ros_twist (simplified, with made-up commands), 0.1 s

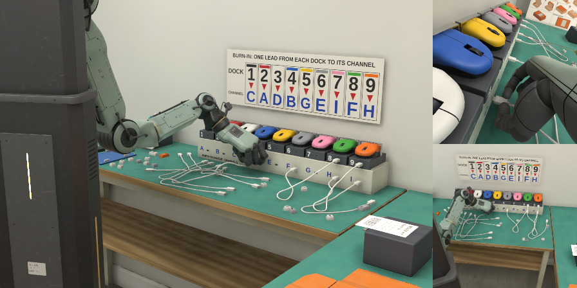R 504 -420 25, 32 -22 -92, -51 -86 4, 1, tips 23 42 128, 26 69 131, 8 55 75, -14 52 67. Base. Camera -1298 -672 552, 95 20 -24, 21 -98 0

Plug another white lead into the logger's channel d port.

twist: {linear: {x: 0.015, y: -0.006, z: -0.001}, angular: {x: 0.00, y: 0.00, z: 0.00}}
gripper: {position: 0.000}
thumb: {thumb_x: 0.000, thumb_y: 0.000, thumb_z: 0.000}
index: {index_x: 0.000, index_y: 0.000, index_z: 0.000}
middle: {middle_x: 0.000, middle_y: 0.000, middle_z: 0.000}
ring: {ring_x: 0.000, ring_y: 0.000, ring_z: 0.000}
cmd_vel: {linear: {x: 0.000, y: 0.000}, angular: {z: 0.00}}
